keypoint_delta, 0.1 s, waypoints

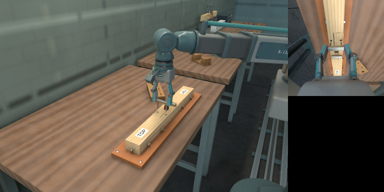R 72 406 757, 0 100 0, -85 0 52, 49. Camera 522, 0 46 89, 100 0 0

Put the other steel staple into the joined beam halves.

R501502500491500504507500495
